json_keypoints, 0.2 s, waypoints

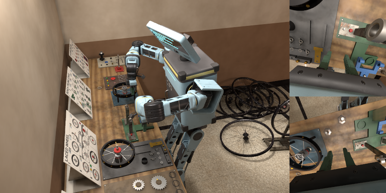R 318 -236 175, 2 0 -100, -1 100 0, 34. L 308 89 95, 0 0 -100, -2 -100 0, 41. Base. Camera 572 1213 1166, -19 -79 -58, -97 24 -1
{"right": {"points": [315.1, -235.2, 295.0, 317.7, -262.3, 175.1, 317.4, -208.7, 174.9]}, "left": {"points": [307.8, 89.2, 215.5, 307.3, 58.9, 95.5, 308.3, 119.5, 95.4]}, "base": [0.0, 0.0, 0.000]}

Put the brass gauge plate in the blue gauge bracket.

{"right": {"points": [315.2, -235.6, 294.9, 317.6, -262.6, 175.0, 317.4, -209.0, 174.9]}, "left": {"points": [307.8, 89.0, 215.7, 307.3, 58.7, 95.7, 308.3, 119.3, 95.7]}, "base": [-9.4, 7.8, 0.000]}
